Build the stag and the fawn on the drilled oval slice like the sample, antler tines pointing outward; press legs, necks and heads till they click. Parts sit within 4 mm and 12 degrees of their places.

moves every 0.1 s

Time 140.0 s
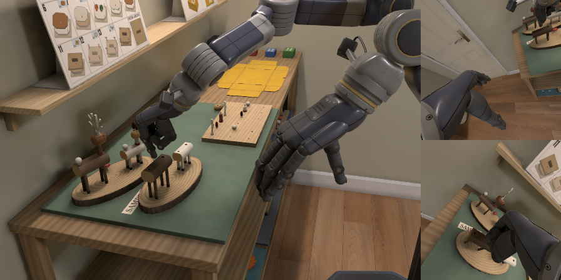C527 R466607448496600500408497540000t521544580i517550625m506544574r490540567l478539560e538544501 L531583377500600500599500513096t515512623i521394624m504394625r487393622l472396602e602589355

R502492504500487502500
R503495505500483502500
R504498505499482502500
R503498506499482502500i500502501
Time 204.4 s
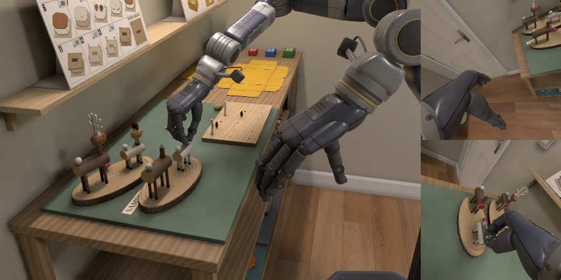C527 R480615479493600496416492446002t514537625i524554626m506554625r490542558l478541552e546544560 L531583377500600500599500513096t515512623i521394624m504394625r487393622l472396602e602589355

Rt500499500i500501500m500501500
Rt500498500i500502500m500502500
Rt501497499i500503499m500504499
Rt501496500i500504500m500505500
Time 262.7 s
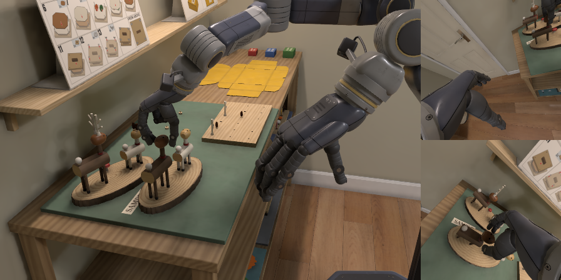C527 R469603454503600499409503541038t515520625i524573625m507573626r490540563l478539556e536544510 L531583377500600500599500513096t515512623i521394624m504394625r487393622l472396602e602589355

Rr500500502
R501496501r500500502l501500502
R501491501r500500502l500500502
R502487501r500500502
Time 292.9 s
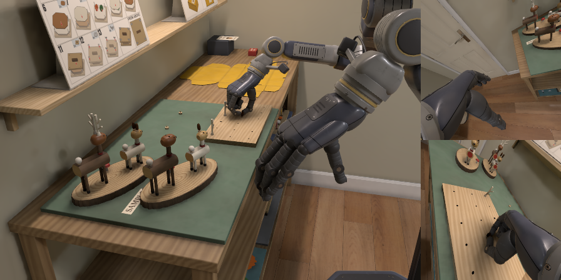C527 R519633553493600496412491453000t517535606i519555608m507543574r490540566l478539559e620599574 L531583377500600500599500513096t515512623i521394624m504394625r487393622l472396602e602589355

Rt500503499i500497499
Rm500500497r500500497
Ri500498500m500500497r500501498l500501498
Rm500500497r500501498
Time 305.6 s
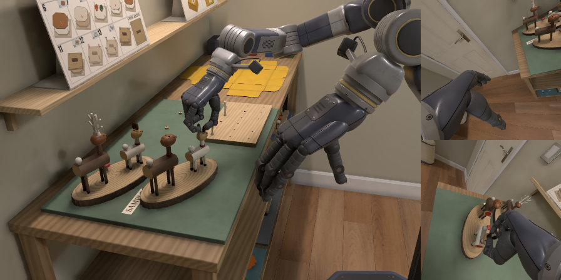C527 R490609476494600496421492439005t518532607i518560609m506545565r490542557l478541552e554577561 L531583377500600500599500513096t515512623i521394624m504394625r487393622l472396602e602589355

Rm500499505r500500503l500500503
Rm500499507r500499504
Rt499500500m500500506l500500503
R501498501i500500499m500500502r500500502l500499502
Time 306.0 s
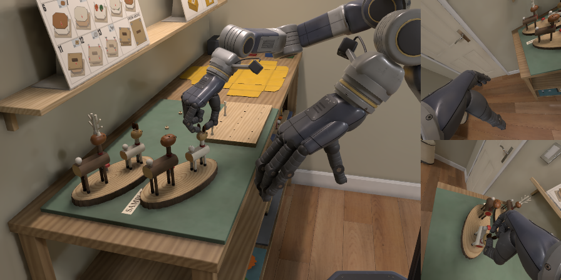C527 R490609476494600496421492439006t518532606i518562608m506544572r490541561l478541556e554577561 L531583377500600500599500513096t515512623i521394624m504394625r487393622l472396602e602589355

R501493501m500500502r500500502
R502487502m500500502r500500502l500500502e497491502
R503483506500502500500r500500502e498489505
R503481514500504500500r500500502
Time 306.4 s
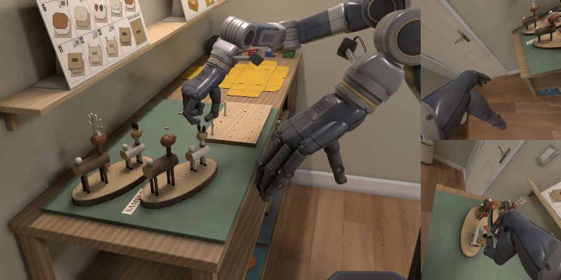C527 R491604478494600496420492440006t517532606i518562608m506543573r490541564l478540558e553574562 L531583377500600500599500513096t515512623i521394624m504394625r487393622l472396602e602589355

R505486527499507500500m500500501l501500501
R508493539500510500500
R509498546500513500500r500499501l501499501e524504524
R509499549500515500500e528504526
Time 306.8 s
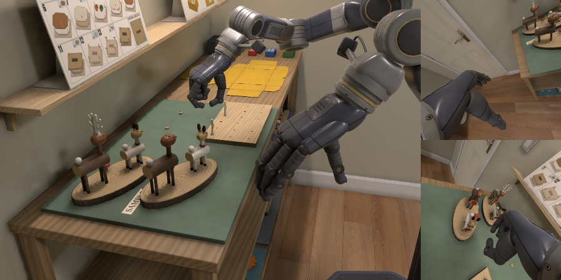C527 R494601496493600496411492455005t517532606i518562608m506543574r490541565l479540559e561574571 L531583377500600500599500513096t515512623i521394624m504394625r487393622l472396602e602589355

R510500550500516500500r500499501e529505523
R510500550500516500500l500499501e530506520
R509500550500516499500e529505517
R509499549500517499500e528504515
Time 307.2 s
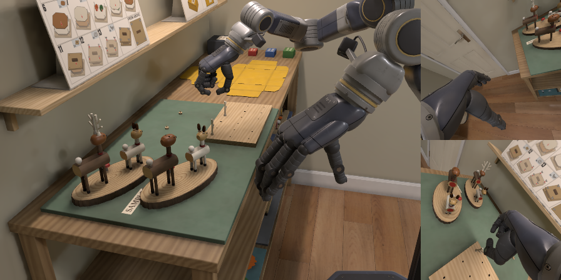C527 R498601515492600498403492475005t517532606i518562608m506543574r490540566l478539560e575577580 L531583377500600500599500513096t515512623i521394624m504394625r487393622l472396602e602589355

R509499549501517500500e528504513
R509500549501517500500e528504512
R509500546500516500500e527503510
R508500542500514500500e523502507
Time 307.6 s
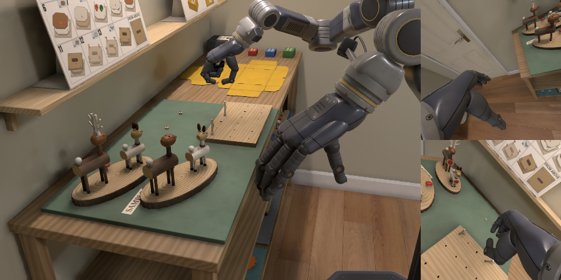C527 R502601539492600500400492504005t517532606i518562608m506543574r490540566l478539560e589579585 L531582377500600500599500513096t515512623i521394624m504394625r487393622l472396602e602589355

R507502537500512500500
R507506532500510500500
R506511527501509500500
R504515522501508500500
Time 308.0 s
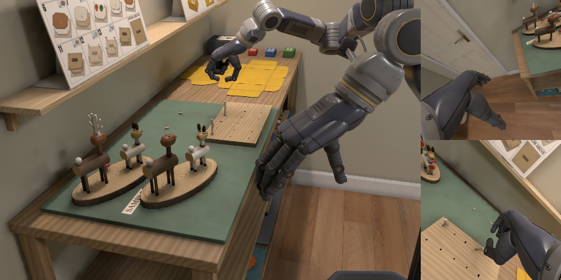C527 R505604551492600501402492517005t517532606i518562608m506543574r490540566l478539560e598582586 L531583377500600500599500513096t515512623i521394624m504394625r487393622l472396602e602589355

R503521518500507500500e512509497
R503526514500507500500e512511495
R503530510500506500500e512515492
R502533506500504500500e511516490
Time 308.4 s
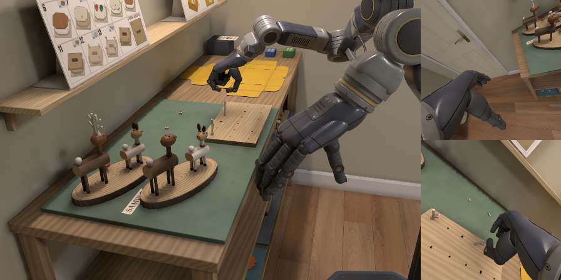C527 R506615558492600502404492528005t517532606i518562608m506543574r490540566l478539560e603587584 L531582377500600500599500513096t515512623i521394624m504394625r487393622l472396602e602589355

R502530503
R501525500
R501518500
R501510500
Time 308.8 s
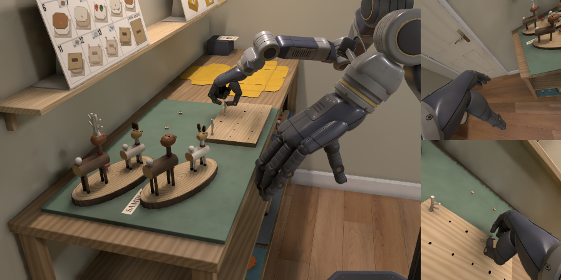C527 R506627558492600502405492529005t517532606i518562608m506543574r490540566l478539560e607593580 L531583377500600500599500513096t515512623i521394624m504394625r487393622l472396602e602589355

R501504500
hold
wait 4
R501499499
hold
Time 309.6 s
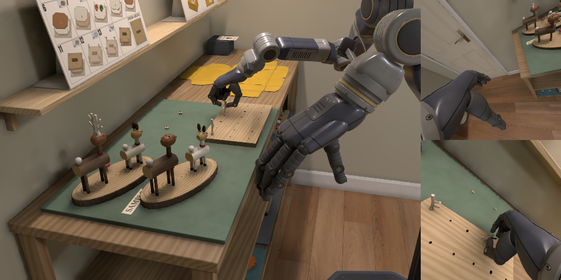C527 R506628558492600502405492529005t517532606i518562608m506543574r490540566l478539560e607593579 L531583377500600500599500513096t515512623i521394624m504394625r487393622l472396602e602589355

hold
R501500500
hold
Rt500505500i500495500
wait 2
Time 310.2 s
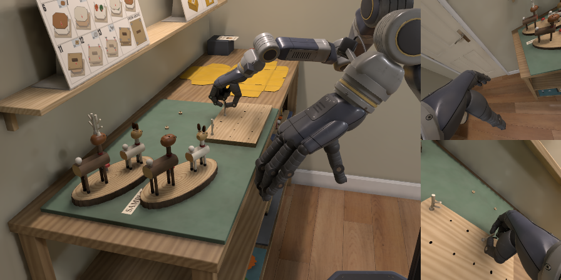C527 R506628558492600502405492529000t517536606i518558608m506543574r490540566l478539560e607593579 L531583377500600500599500513096t515512623i521394624m504394625r487393622l472396602e602589355

Ri500495500
Rt500501500i501495500
Rt500497500i501495500
Rt500499499i500499499
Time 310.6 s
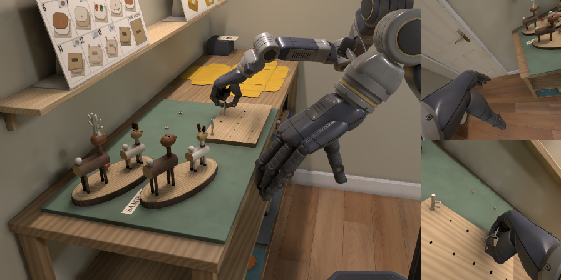C527 R506628558492600502405492529000t517535607i519553608m506543574r490540566l478539560e607593579 L531583377500600500599500513096t515512623i521394624m504394625r487393622l472396602e602589355

Rt501501498i500499498m500500498r500500498l501501498
Rm500500497r500500497
Rt500504499i500498500m500500497l501500497
Ri500498500m500500497r500500497l500500497
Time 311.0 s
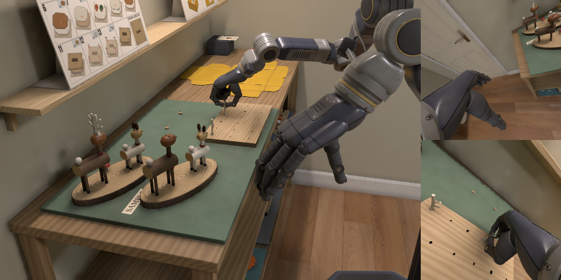C527 R506628558492600502405492529000t518537606i519554608m507543571r490540563l479539557e607593579 L531583377500600500599500513096t515512623i521394624m504394625r487393622l472396602e602589355

Rm500500497r500500497
Rm500500497l500501498
R501496500r500501498
R501490500l500501499
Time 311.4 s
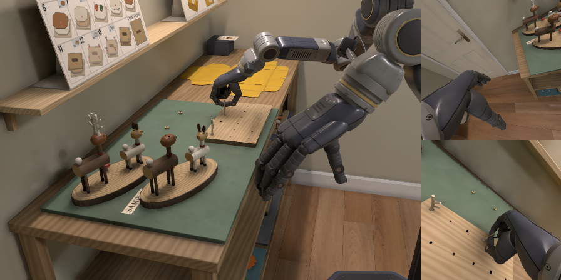C527 R506627558492600502405492529000t517537606i519554608m507544568r490540561l479540555e607593579 L531583377500600500599500513096t515512623i521394624m504394625r487393622l472396602e602589355

R500480500m500500499r500501499
R500468499e489485511
R500459498500499500500e486479514
R500455497500496500500e485476514
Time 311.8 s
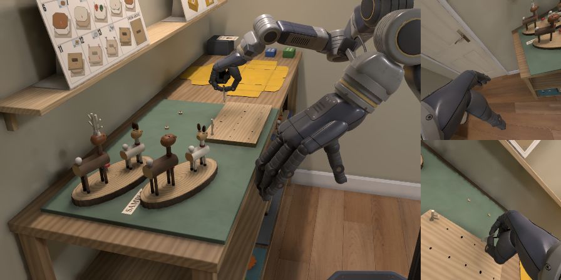C527 R506612557492600502404492528000t517537606i519554608m507544567r490541560l478541554e603587584 L531583377500600500599500513096t515512623i521394624m504394625r487393622l472396602e602589355

R499455495500494500500e484475512
R499457492500492500500
R498461490500492500500
R496466488500492500500
